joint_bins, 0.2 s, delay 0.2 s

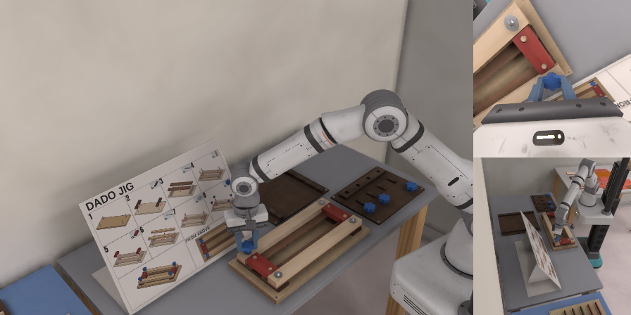R joints -56 41 85 0 54 73, 404 506 931, 0 0 -100, 30 96 0, 33. Torso joints 492. Base. Camera -525 1032 1922, 73 -40 -55, -50 -87 -4

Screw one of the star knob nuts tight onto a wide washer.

128 128 128 128 128 215 0 128 128 128 128
